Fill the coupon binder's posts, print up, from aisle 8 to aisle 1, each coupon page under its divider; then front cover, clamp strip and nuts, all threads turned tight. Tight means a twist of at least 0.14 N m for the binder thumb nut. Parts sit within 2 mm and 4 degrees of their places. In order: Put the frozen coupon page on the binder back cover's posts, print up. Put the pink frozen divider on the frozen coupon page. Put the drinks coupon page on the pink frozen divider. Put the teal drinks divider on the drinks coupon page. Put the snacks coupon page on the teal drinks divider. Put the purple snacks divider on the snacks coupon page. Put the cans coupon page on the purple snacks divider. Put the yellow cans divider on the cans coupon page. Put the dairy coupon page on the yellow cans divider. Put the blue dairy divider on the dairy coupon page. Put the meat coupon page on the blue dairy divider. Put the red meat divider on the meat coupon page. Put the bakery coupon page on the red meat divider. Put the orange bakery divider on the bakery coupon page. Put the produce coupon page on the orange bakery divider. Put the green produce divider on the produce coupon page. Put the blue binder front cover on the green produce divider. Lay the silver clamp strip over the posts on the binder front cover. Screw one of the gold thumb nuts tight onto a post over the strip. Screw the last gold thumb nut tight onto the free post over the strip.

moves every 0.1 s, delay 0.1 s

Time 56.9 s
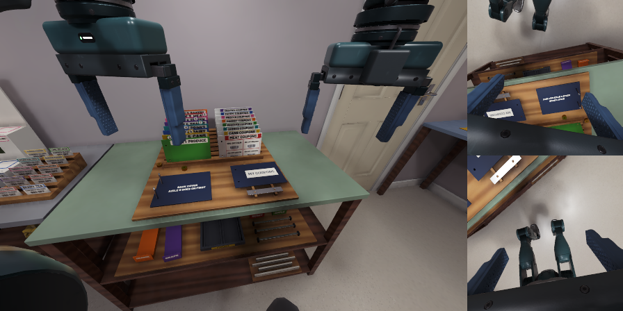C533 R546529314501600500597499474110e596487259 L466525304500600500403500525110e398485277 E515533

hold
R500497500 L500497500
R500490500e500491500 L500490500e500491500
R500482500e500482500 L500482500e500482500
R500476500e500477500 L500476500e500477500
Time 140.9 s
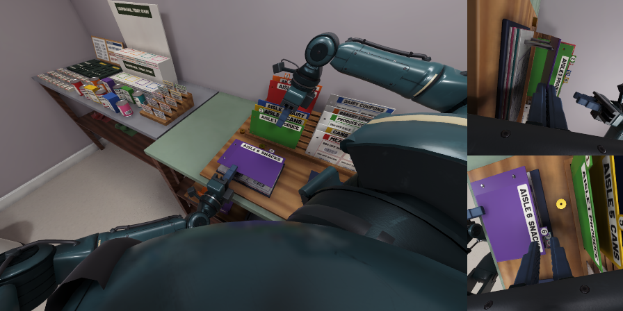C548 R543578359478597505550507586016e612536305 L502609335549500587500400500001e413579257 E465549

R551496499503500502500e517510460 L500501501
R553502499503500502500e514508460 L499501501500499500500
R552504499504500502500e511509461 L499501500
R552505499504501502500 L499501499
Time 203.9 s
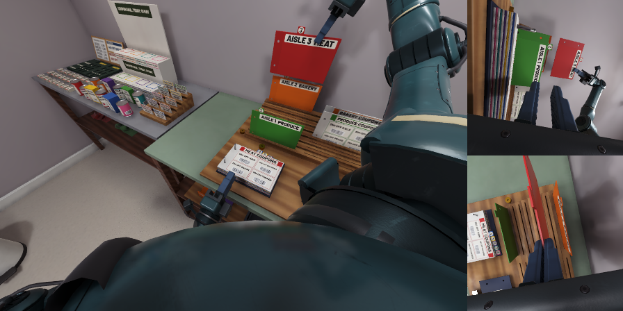C548 R564535404472595517550500586001e588526333 L498600323547473584486404477017e410590241 E465549

R476518462484500511500e519510487 L486477495516501492500
R475519460483499511500 L489482496512500493500
R475519460483499510500 L493489497508500495500
R475520460483500510500 L497495499
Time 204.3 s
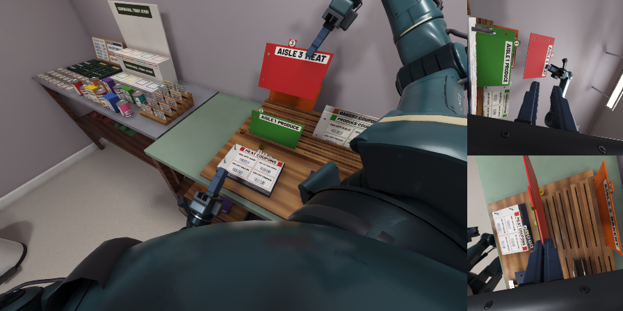C548 R554542388459591496548526584001e596531327 L493591321543452576475412459017e410589242 E465549

R474522460483500510500
R474524460483500510500
R474527459484500510500
R474529458484501510500
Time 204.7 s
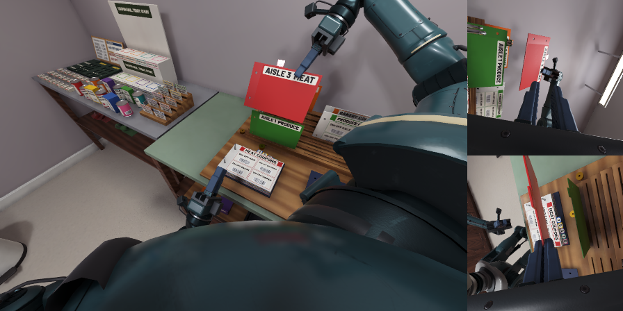C548 R543551371447581475543551575001e603533319 L492591321543450575475413457017e410589242 E465549

R474529458483501510500
R473529459483500510500
R473529459484500510500
R474528459484500509500 L501499501
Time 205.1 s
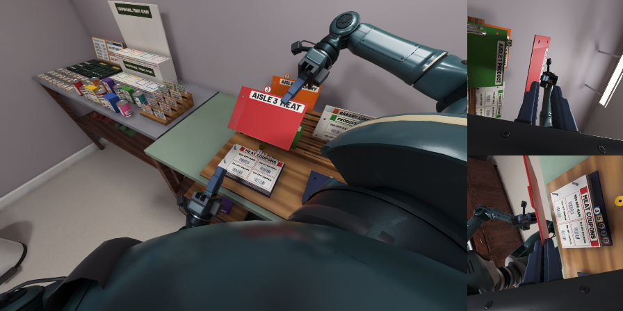C548 R532564354437565458535572560001e608533312 L492591321543450575475413457017e410589242 E465549

R476526462485501509500 L502497503
R481521471488501507500 L504495508
R487515479492500505500 L505493511e505496510
R494507489496500502500 L505493510
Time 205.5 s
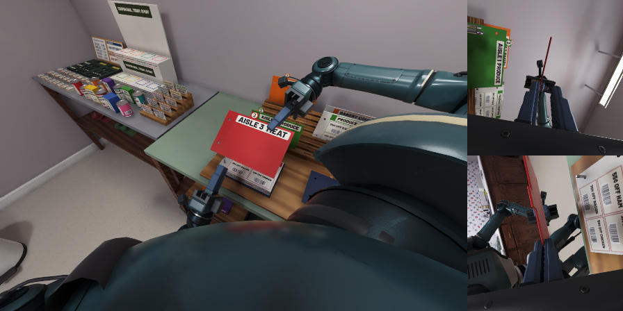C548 R523573339430549448526585545001e609533310 L493589323543450575474413457017e411589245 E465549

L504495508
R500500500
L501500501
hold
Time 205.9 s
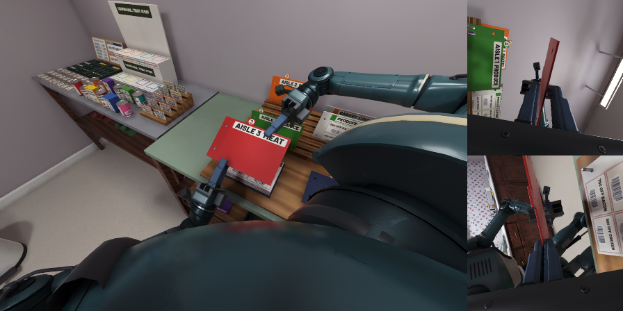C548 R522575338430547447525586543001e609533310 L495587326543450575475413457017e412588246 E465549

hold
L500500500500500500482
hold
hold
hold
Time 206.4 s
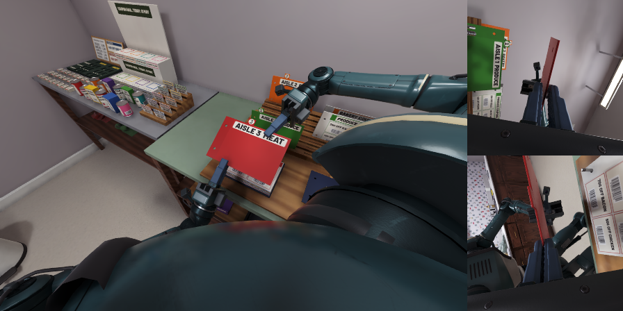C548 R522575338430547447526586543001e609533310 L495588326543450575475413457002e412588246 E465549

hold
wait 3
R500500500499500500514
hold
hold
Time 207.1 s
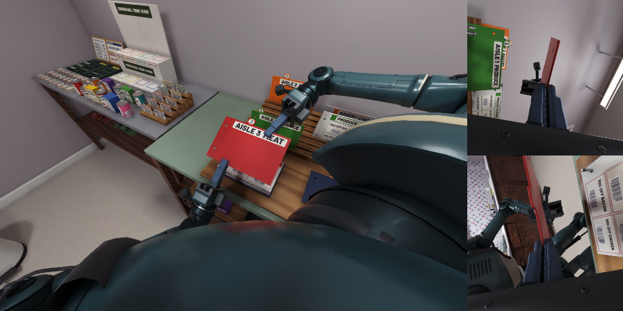C548 R522575338430547447525587543007e609533311 L495588326543450575475413457001e412588246 E465549

hold
R501499501
R502497503
R506492511
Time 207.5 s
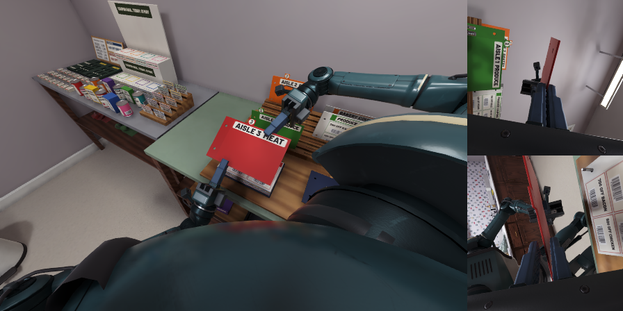C548 R523574338430547446525587543015e609533311 L495588326543450575475413457001e412588246 E465549

R512485522
R512483529502499499500
R506487530504498497500
R493497527507497494500 L502503502498500501500
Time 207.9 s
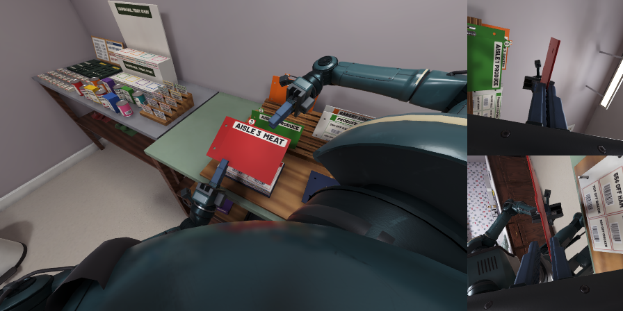C548 R527569347431549447526586545015e606534315 L495588326543450575475413457001e412588246 E465549

R479509522510496490500 L504509505495500503500
R469518518512495488500 L507516509491500505500
R466520516513495488500 L509523512487500507500
R468521513513496488500e475502524 L511526512485500508500e503501502
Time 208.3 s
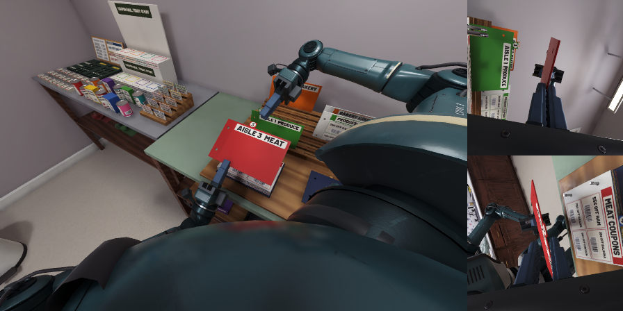C548 R518573356442565451534574558015e596537326 L497592329546460580480408466001e413589246 E465549

R472521510514497487500 L513526511484500509500e504501503
R477520505514498487500 L515522507484500509500e505503501
R481521501514498487500 L516516501484500509500e505504499
R484520500514498487500 L515510497487500507500e503500503
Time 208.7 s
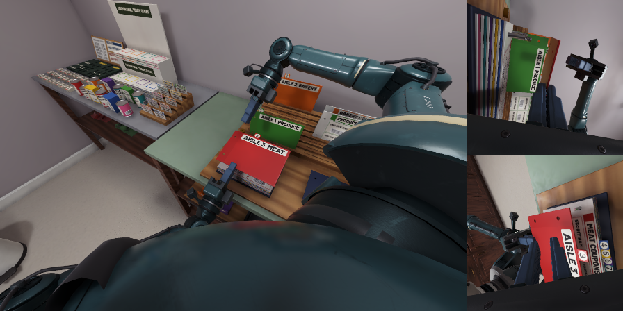C548 R506581360458583463543554573015e588537333 L503602332549486586492401488001e415590246 E465549

R484519500515498487500 L513505496490500505500e502494508
R484519500514499488500 L508503498494500503500e501493508
R484519499514499488500
R486516500512499490500
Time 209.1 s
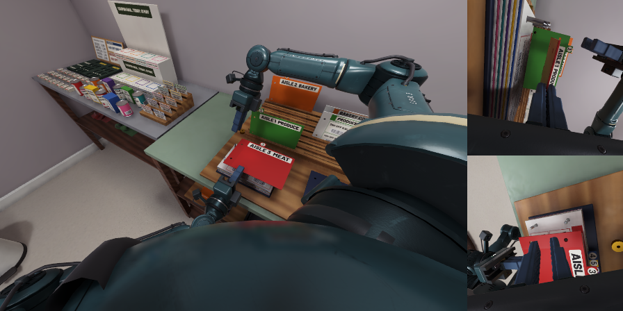C548 R499590360476595481549529582015e580538338 L507605331550500587499400500001e415588249 E465549

R490511500509499493500
R495506500505499496500
R498502500502500498500
R499500500
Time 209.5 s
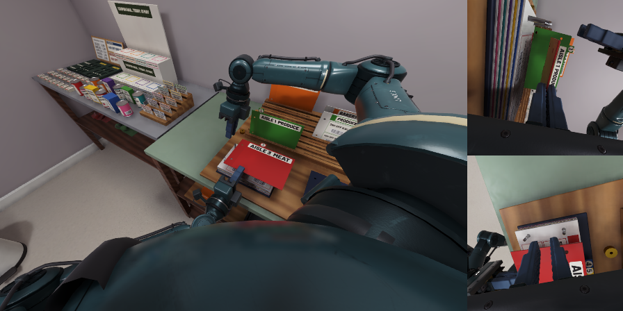C548 R495594360485599492549515586015e576538340 L507605331550500587499400500001e415588249 E465549

R500500500
hold
R505498501 L498500501
R513495502501500500500 L495501503
